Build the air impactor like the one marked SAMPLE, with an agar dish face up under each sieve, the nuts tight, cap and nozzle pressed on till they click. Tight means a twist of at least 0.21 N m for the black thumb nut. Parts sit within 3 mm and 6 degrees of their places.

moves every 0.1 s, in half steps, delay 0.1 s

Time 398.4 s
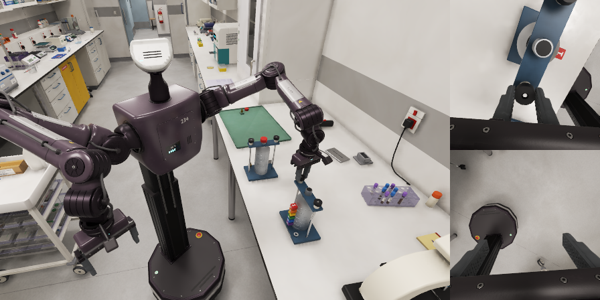C537 R424654336500600500432500427110e360564373 L577672429500600500403500475029e550586496

L497498503498610501500
L497498503500610500500
L497498503500610500500e492482486
L497498503500610500500e496488489
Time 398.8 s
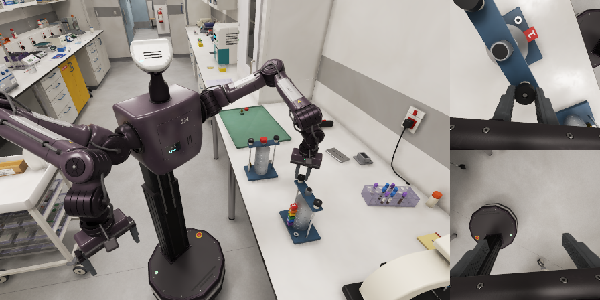C537 R425654336500600500432500427110e360564373 L577672429500600500417500555029e548582495

L497498503500610500500
L497498503500610500500e501498491
L497498503500610500500e504506494
L497498503500610500500
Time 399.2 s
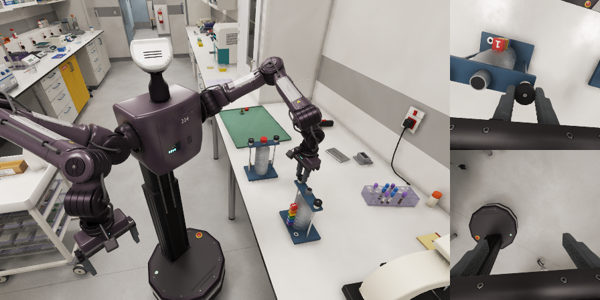C537 R425654336500600500432500427110e360564373 L578672429500600500486500599029e548581495

L497498503500610500500e502504493
L497498503500610500500
L497498503500608500500e500500494
L497498503500610500500
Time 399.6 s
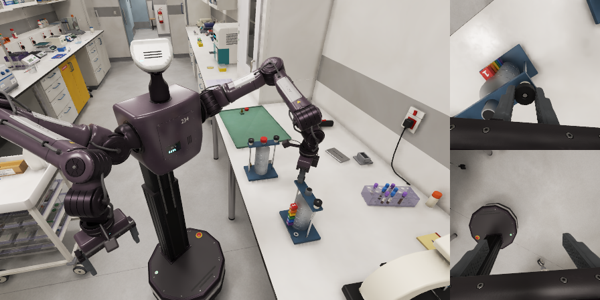C537 R424654336500600500432500427110e360564373 L578672429500600500564500577029e548581495

L497498503500610500500e502504495
L497498503500610500500
L497498503498610501500e502502495
L497498503499608503500e505508496
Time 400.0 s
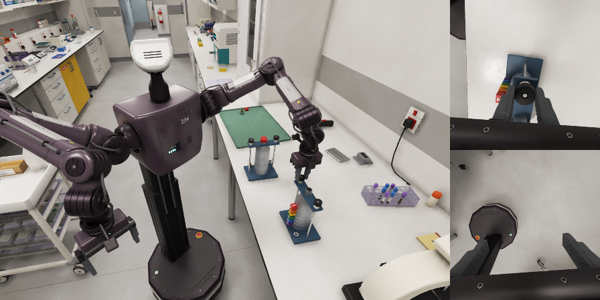C537 R424654336500600500432500427110e360564373 L577672429500600500600500504029e548581495

L497498503501608502500
L497498503500602500500e502504495
L497498503500564500500
L497498503501522502500
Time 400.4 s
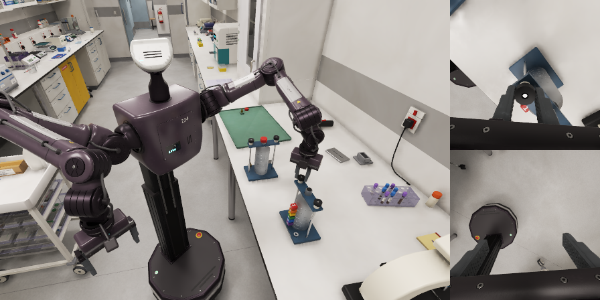C537 R424654336500600500432500427110e360564373 L577672429500600500581500442029e549582495

hold
hold
L497498503500500500512
hold
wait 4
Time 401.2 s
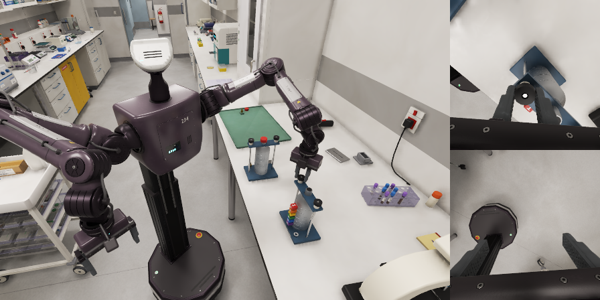C537 R424654336500600500432500427110e360564373 L577672429500600500579500439029e549582495

hold
hold
L499498503500492500500
L501498502500456500500
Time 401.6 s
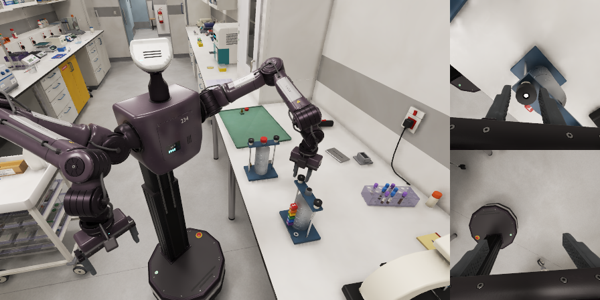C537 R424654336500600500432500427110e360564373 L577672429500600500580500440041e549582495

L501498502500418500500
L499500503500400500500
L499500503500398500500
L497500503500398500500
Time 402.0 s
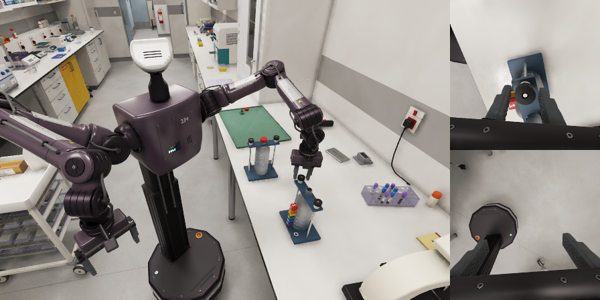C537 R424654336500600500432500427110e360564373 L577672429500600500600500506041e550586496

L499498503500398500500
L498498501500396500500e503510497
L499500503500396500500e500498494
L498498501500398500500e499494492
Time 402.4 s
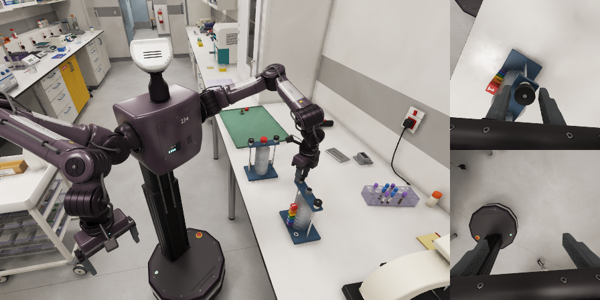C537 R424654336500600500432500427110e360564373 L577672429500600500566500575041e551588497

L497498503500398500500
L497498503502398499500e500500494
L499500503502398499500e498494490
L500498500500398500500
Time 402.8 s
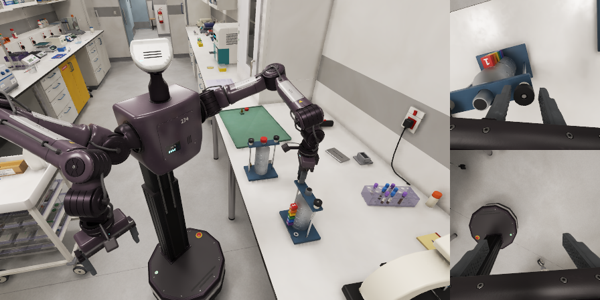C537 R424654336500600500432500427110e360564373 L577672429500600500495500600041e551587496

L499498503500398500500e500500496
L499500503500396500500e498494494
L498498501500396500500
L497498503500398500500e502502493
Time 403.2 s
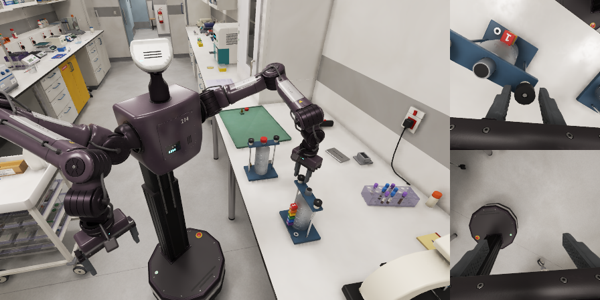C537 R424654336500600500432500427110e360564373 L577672429500600500426500567041e551588497

L499500503500398500500e500496494
L499498503500398500500
L497498503500404500500
L499500503500440500500
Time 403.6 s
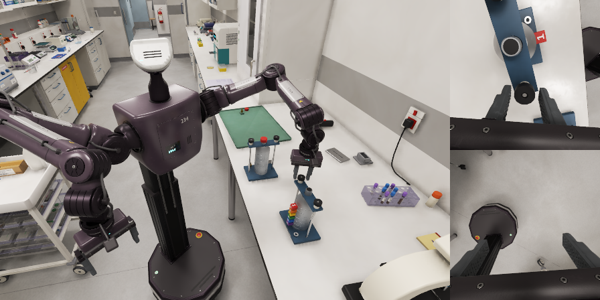C537 R424654336500600500432500427110e360564373 L577672429500600500400500505041e551588497

L499500503500480500500
hold
L498498501500500500482
L498498501
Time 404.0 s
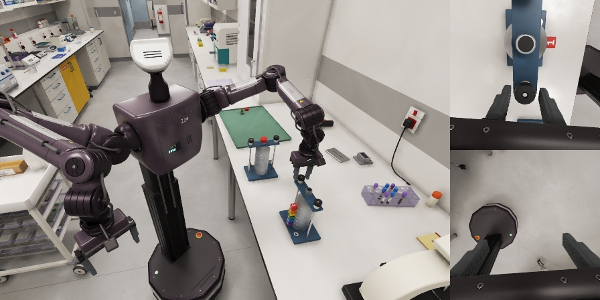C537 R424654336500600500432500427110e360564373 L577672429500600500401500487041e552589497

hold
hold
hold
hold
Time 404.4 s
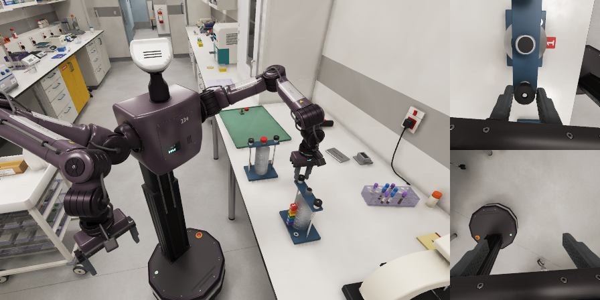C537 R424654336500600500432500427110e360564373 L577672429500600500401500488030e552589497

hold
hold
L497498503500508500492
L497498503500546500500e496488491
L497498503500586500500
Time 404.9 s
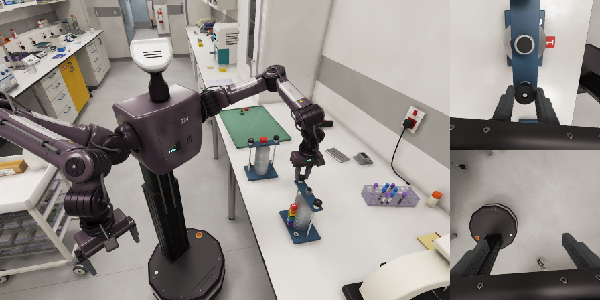C537 R425654336500600500432500427110e360564373 L577672429500600500400500503029e551588497

L497498503500604500500
L497498503500606500500e494484490
L497498503500606500500
L497498503500606500500
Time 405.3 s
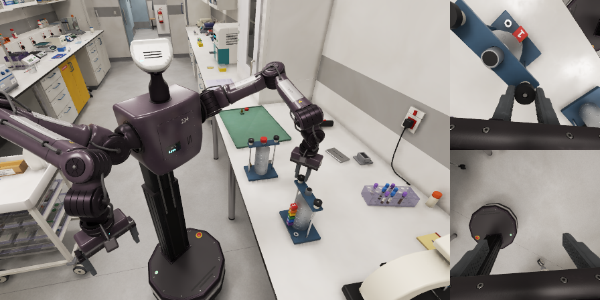C537 R424654336500600500432500427110e360564373 L578672429500600500432500573029e550585496

L497498503500606500500e493482488
L497498503500608500500
L497498503500608500500
L497498503498606501500e499496492
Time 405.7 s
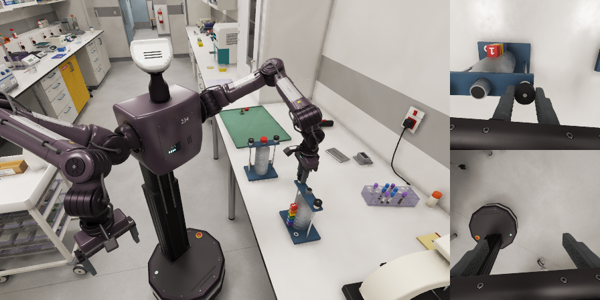C537 R424654336500600500432500427110e360564373 L578672429500600500497500600029e549582495

L497498503498606501500
L497498503500608500500e502502493
L497498503500608500500
L497498503498606501500e500498494
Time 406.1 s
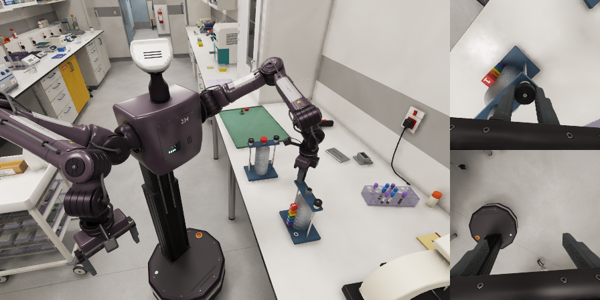C537 R424654336500600500432500427110e360564373 L578672429500600500577500563029e548581495

L497498503498606501500e503506497
L497498503500608500500
L497498503500608500500e502502493
L496498501500604500500
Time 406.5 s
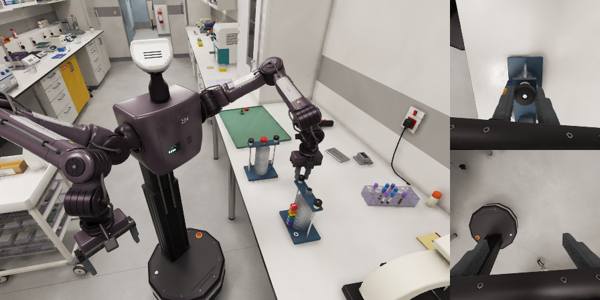C537 R424654337500600500432500427110e360564373 L577672429500600500599500488029e548581495

L496498501500582500500
L496498500501560502500e502504495
L496498500501540502500
L496498501498524501500e506510498
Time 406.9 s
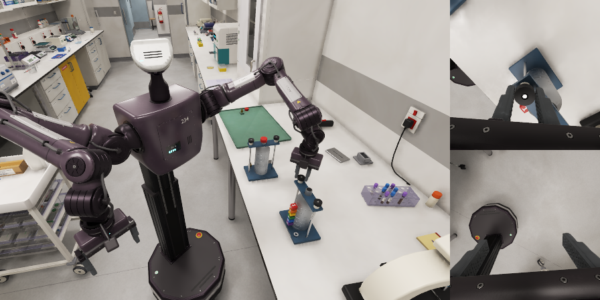C537 R425654336500600500432500427110e360564373 L578672429500600501583501444029e548581495

L497498503498512501500
L497498503
hold
L497498503500500500504
L497498503500502500500
L497498503500510500500
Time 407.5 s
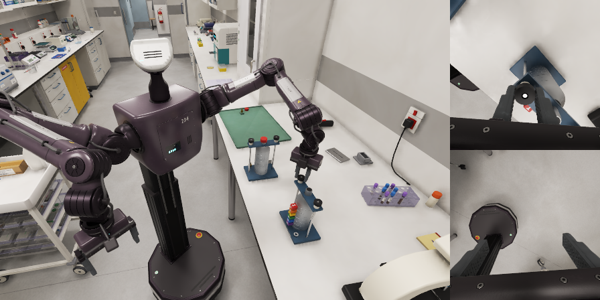C537 R424654336500600500432500427110e360564373 L577672429500600500580500440029e549582496

L497498503500518500500
L496498501500518500500
L496498501500516500500
L496498501500512500500
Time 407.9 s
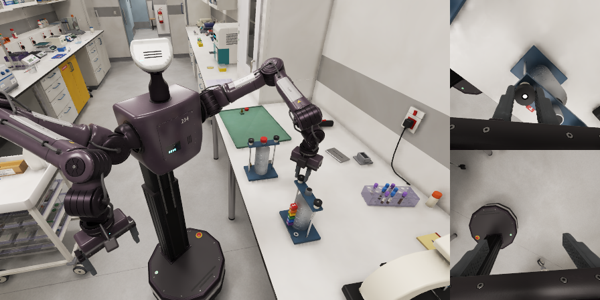C537 R425654336500600500432500427110e360564373 L578672429500600500574500433029e549582496

hold
hold
L494498500500502500512
hold
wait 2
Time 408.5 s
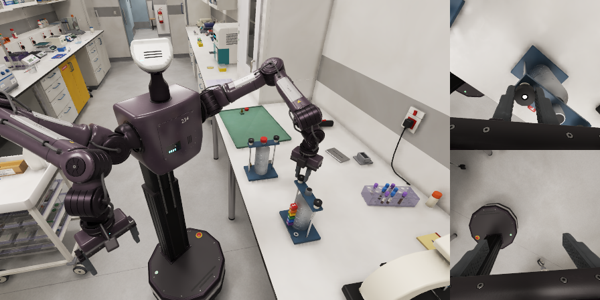C537 R425654336500600500432500427110e360564373 L578672429500600500571500430029e549582495

hold
L496498501500502500500
L499496503
L501488504
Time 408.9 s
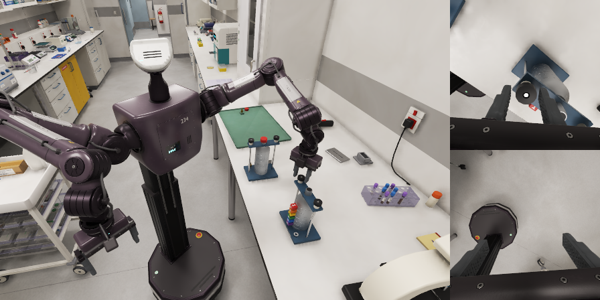C537 R424654336500600500432500427110e360564373 L577672429500600500571500429041e549582495

L500478506
L497464520
L493454537
L490462553
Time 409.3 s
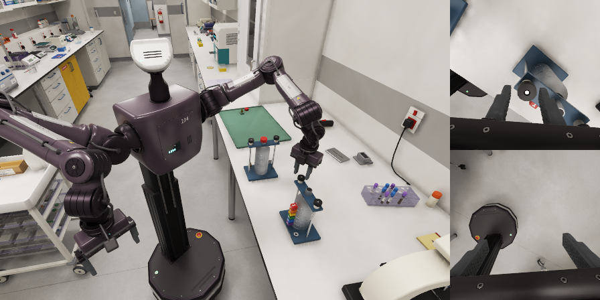C537 R425654336500600501432500427110e360564373 L577666432500600500571500429041e547579500

L490476564
L492488552
L496496534
L499500515
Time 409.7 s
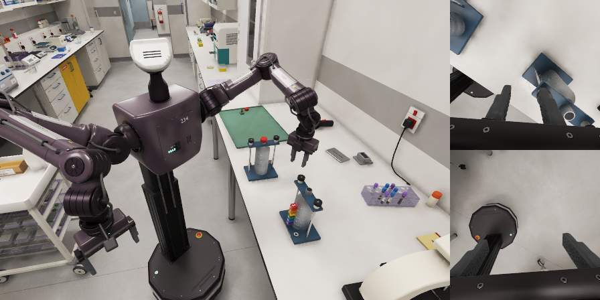C537 R424654337500600500432500427110e360564373 L575662442500600499571500429041e545580509

hold
hold
hold
hold
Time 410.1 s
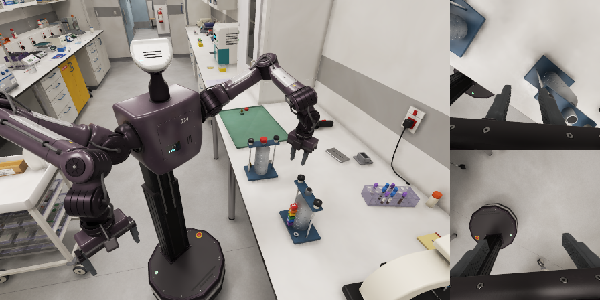C537 R425654336500600500432500427110e361564373 L576662444500600500571500429041e545581510

hold
hold
L500498504
hold
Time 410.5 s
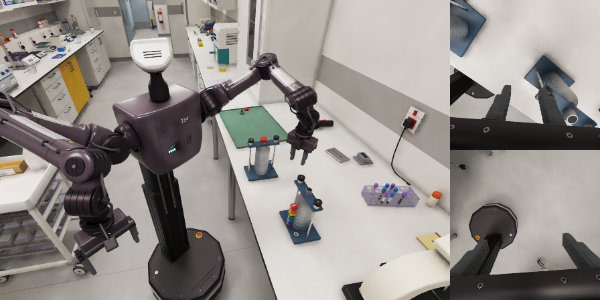C537 R424654337500600500432500427110e361564373 L575662444500600500571500429041e545581511

hold
hold
B499502501
B495506506
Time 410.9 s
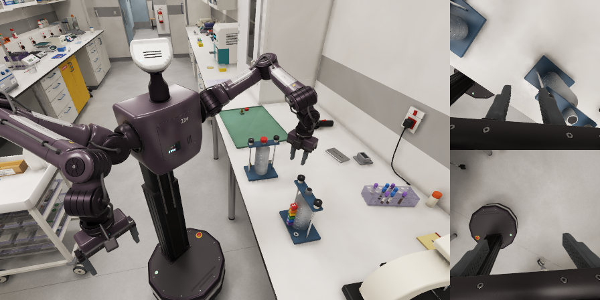C537 R425654336500600500432500427110e361564373 L576662444500600500571500429041e545581511

B490513513
B485520521
B480527527
B475533533
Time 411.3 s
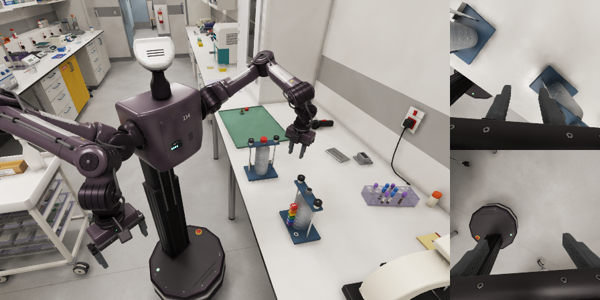C537 R433655346500600501436501423110e367564380 L577661462500600500575500433041e543581529

B471538538
B468542543
B464546547
B461550551
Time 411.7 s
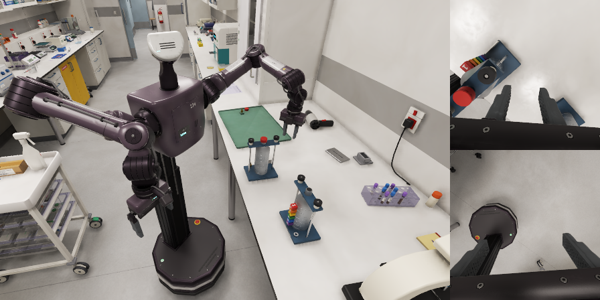C537 R449654371500600501447500415110e379564395 L577662505500600500583500444041e535581565

B459552553
B458553555
B457554556
B457554556
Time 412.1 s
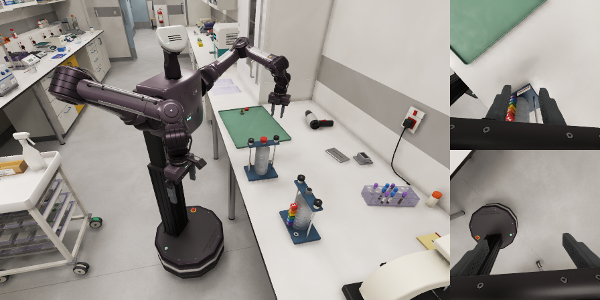C537 R465654406500600500462500408110e392564418 L569662560500600500591500458041e517581611

B458553554
B460552553
B462549550
B464546547
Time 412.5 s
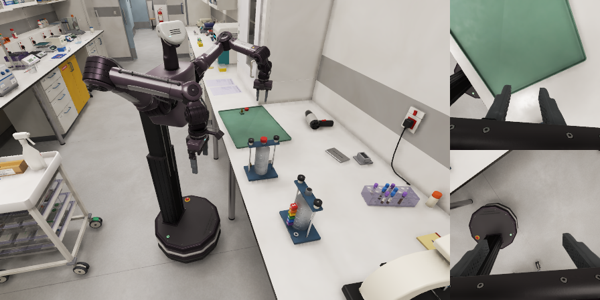C537 R475654442500600500477500403110e402564441 L553662610500600500596500474041e493581652

B468542542
B472537537
B476531532
B481525526
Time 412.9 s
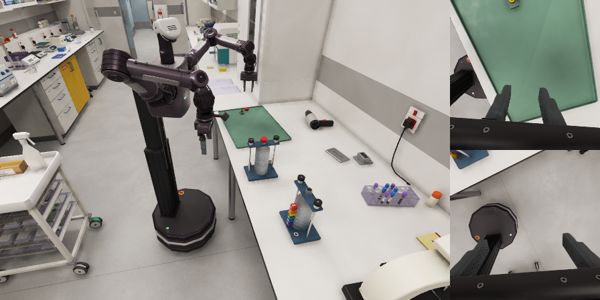C537 R478654468500600500489500401110e406564459 L536662645500600499599500485041e472581679

B486519519
B491512512
B496505506
hold
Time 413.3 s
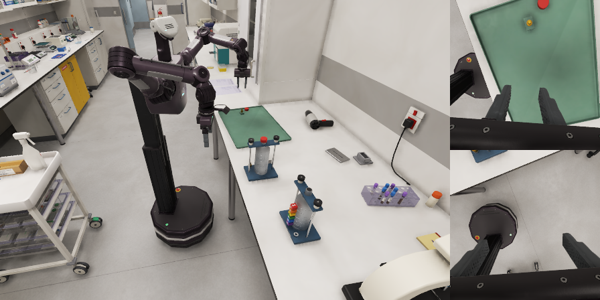C537 R479654478500600500493500400110e407564465 L529662656500600499599500489041e463581688

hold
hold
hold
hold
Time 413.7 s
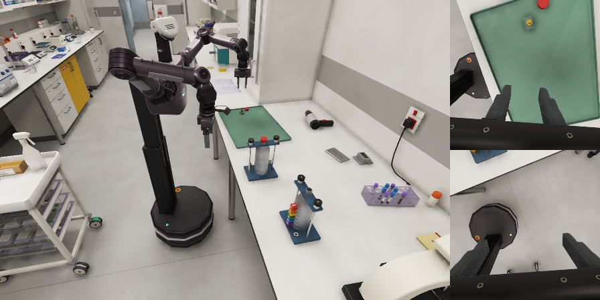C537 R480654476499600500493500400110e407564465 L529662655500600500599500489041e463581688

hold
hold
hold
hold
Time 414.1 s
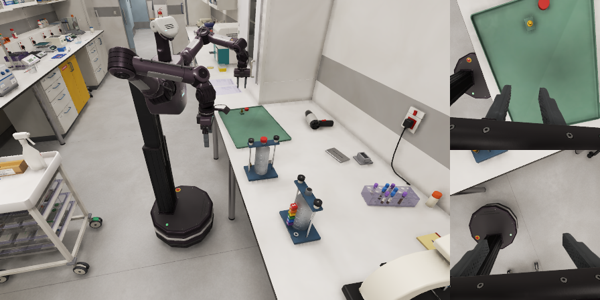C537 R479654477500600500493500400110e407564465 L529662656500600500599500489041e463581688

L500506506
L503518518500498500500
L507536534500492500500
L513550546500486500511
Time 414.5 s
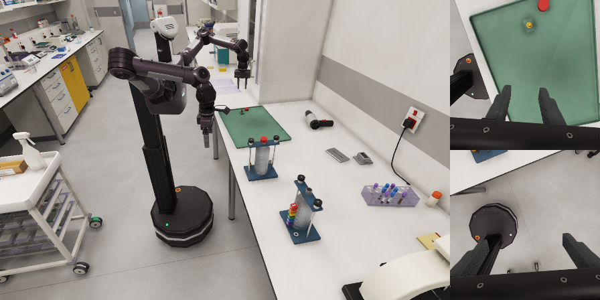C537 R479654477500600500493500400110e407564465 L530666659500600500600500492041e464583689

L518564557500478500500
L520574565500470500500
L522580569499466498500e515550511
L522580569501466497500e517560511
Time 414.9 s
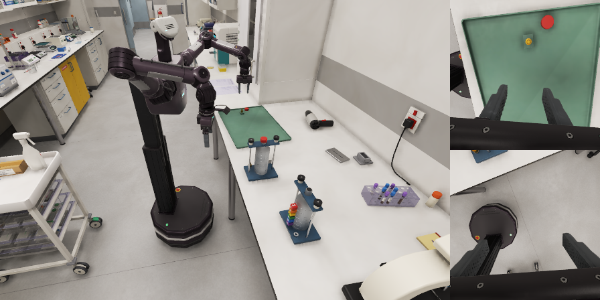C537 R479654477500600500493500400110e407564465 L535682673499600499599501513052e466591691

L520578569501468497500e521560505
L522576569500468500500e525554497
L522578569500466500500e529554491
L522576564501468497500e529554487
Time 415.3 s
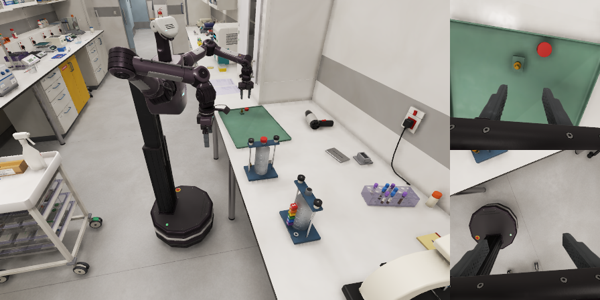C537 R479654477500600500493500400110e407563465 L540700689499600499593501537052e471604691

L520568557501476497500e530548482
L516556547501484497500e528542479
L510538532499490498500
L505520519
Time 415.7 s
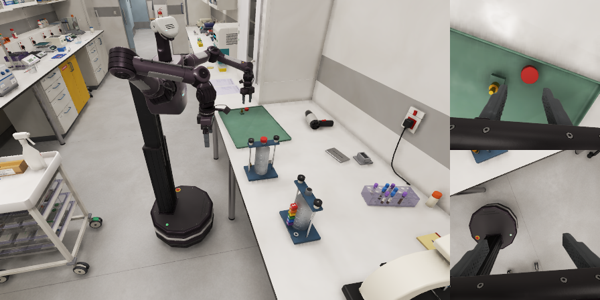C537 R479654477500600500493500400110e407564465 L544712699500600500587501550052e475611689

L501506508502500499500
hold
hold
hold
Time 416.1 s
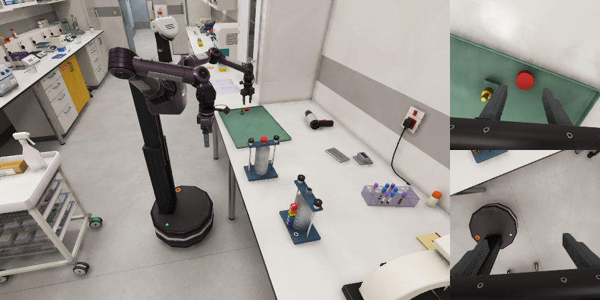C537 R479654477500600500493500400110e406564465 L545714701500600500586500550052e477613687

hold
hold
L499498496
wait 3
L497506499
